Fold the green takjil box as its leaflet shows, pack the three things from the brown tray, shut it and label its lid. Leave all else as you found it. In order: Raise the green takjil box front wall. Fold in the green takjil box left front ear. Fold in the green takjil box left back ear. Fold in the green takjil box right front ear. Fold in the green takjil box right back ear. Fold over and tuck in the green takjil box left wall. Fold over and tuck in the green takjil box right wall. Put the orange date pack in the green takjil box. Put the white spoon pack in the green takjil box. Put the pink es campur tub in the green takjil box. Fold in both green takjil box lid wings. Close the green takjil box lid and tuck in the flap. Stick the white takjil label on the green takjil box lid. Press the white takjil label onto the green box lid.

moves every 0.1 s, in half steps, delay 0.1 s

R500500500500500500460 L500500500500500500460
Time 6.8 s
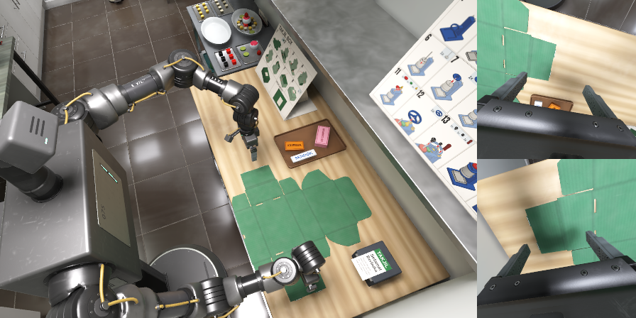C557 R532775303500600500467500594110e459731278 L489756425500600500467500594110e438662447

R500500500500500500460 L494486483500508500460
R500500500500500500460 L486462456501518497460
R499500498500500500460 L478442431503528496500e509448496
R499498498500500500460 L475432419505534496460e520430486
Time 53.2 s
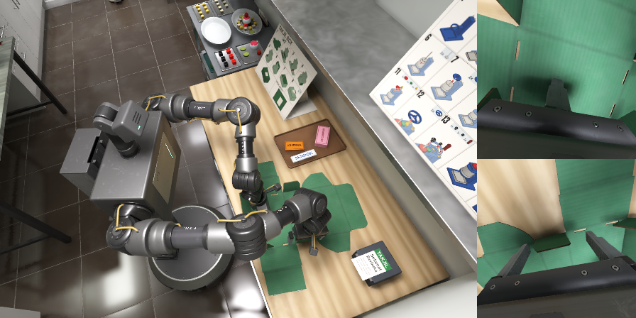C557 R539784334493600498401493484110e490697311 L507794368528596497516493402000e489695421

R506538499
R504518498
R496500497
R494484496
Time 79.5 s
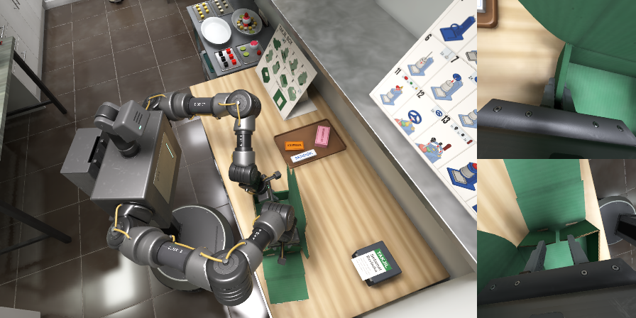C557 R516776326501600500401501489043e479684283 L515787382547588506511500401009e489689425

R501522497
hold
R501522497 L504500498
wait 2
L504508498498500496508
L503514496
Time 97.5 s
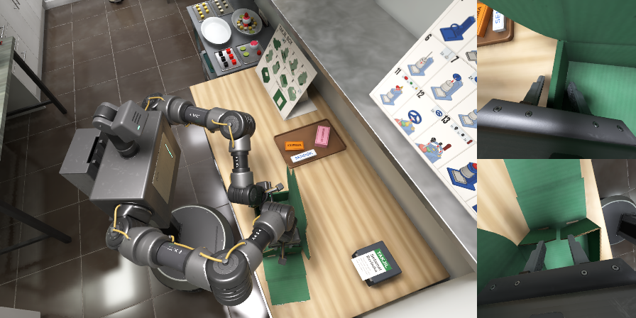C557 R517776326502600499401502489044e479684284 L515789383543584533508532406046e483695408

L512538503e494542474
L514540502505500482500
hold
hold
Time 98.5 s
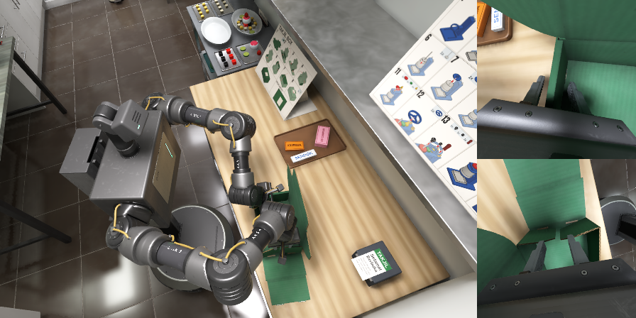C557 R516776326502600499401501489044e479683284 L515790383543584533507533406046e484696408

L513534505
hold
hold
hold
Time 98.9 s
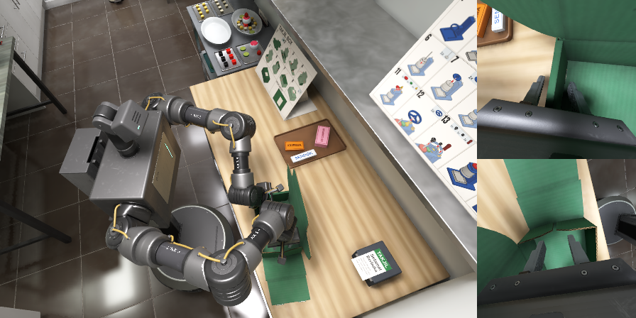C557 R516774326501600500401501489044e479682283 L515790383543584533507533406046e484696408

hold
R509506500
R512506501
hold
hold
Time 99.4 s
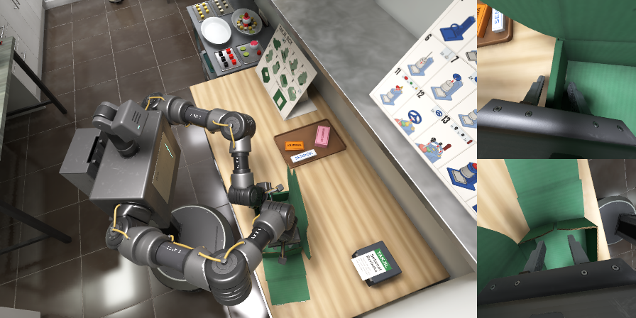C557 R517774326501600500401501489044e479683284 L515790383544584533507533406046e484696408

hold
R502490499500490500460 L512530501492498484500
R498474496500478500460 L511526499481496483486
R494468492498472501460 L510520498473496484500
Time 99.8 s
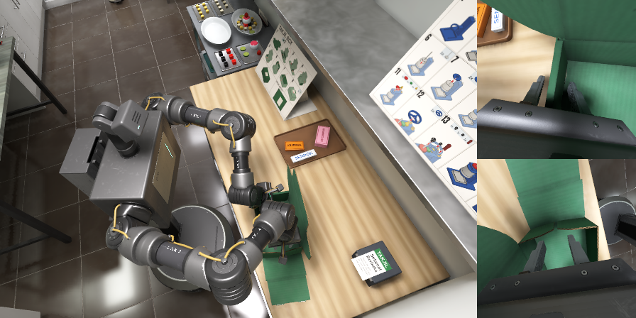C557 R516773326502600500401501485035e478681283 L515790382543585529508529404046e485695411

R492472484499470503473 L509516496469496486461
R494482472501468502500 L509512496466498485500
R496492464501466502500 L509510496468498484500
R501498460500464500500 L508510498479500488500
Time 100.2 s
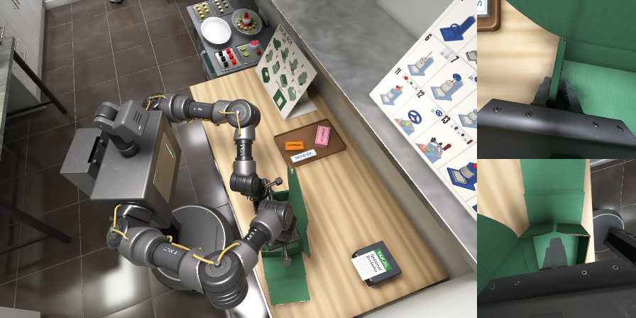C557 R515767322501600500407501464000e474677279 L515789381545588511511506401017e489694424

R506502462498464501500e485490483 L509510505
R509504463498464501500e488490488
R512508464500464500500 L509508505
R514514465500462500500 L517508512502502490496
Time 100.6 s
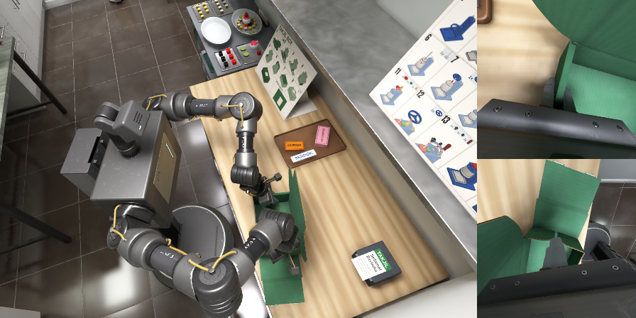C557 R515767314501600499419500441000e472676276 L515789380546589505511499401010e490694426

R519522469500460500500e504520489 L528508522502506490500
R520528473498460501500e508530489 L538508535503508492504
R521534479498462501500 L547508544501510493500
R517536483500464500500 L553508548501512493500
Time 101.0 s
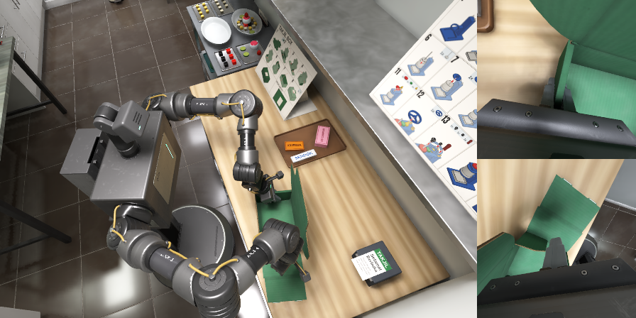C557 R519771308501600499438500421000e473680274 L520789384547588503507500400010e492693433

R513538485500464500500e506526495 L555508551500512491500
R507538488500464500500e507534490 L556508553500512491500
R507540492500464500500e509534496 L559508554501514493500
R505540496500466500500e508526498 L560508553501516493500
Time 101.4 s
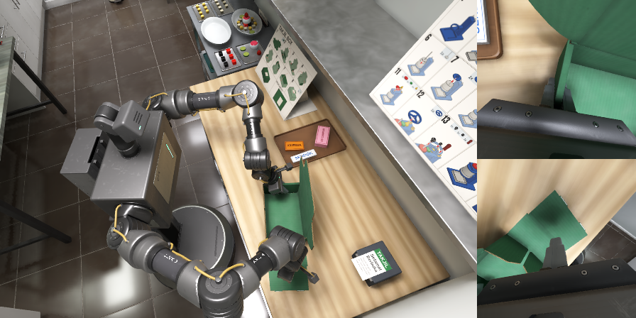C557 R521779305501600500460500408000e474686273 L530789394548588500500500400010e493693446

R504542498500468500500e508528498 L560508552499514494500
R503540501500472500500e510538498 L553508548498512492500
R501542502500474500500 L548508541500512491500
R503540501500484500500 L541508536501510493500
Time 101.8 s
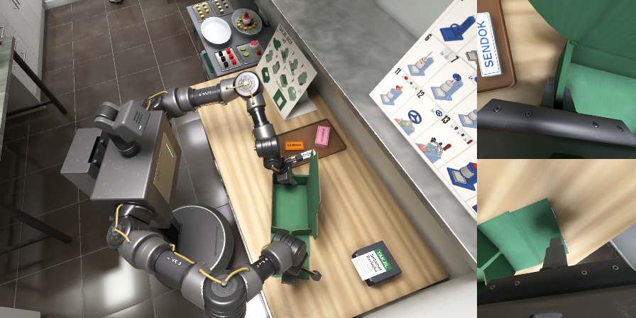C557 R521787304500600500481500402000e476692272 L540789403547588495491499400010e493694456

R501538502 L534512530499508494500
R502524504 L521522517
R501510502500500500500 L509534505e503518501
R503502501 L503538501
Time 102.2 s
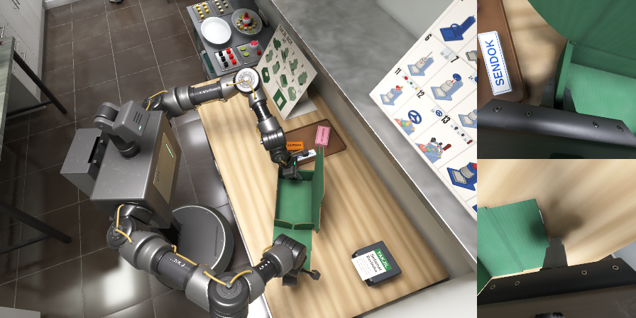C557 R521793304500600500486500401000e477695273 L544789407547588493487499401010e493694459

hold
hold
L504536503498502492500
hold
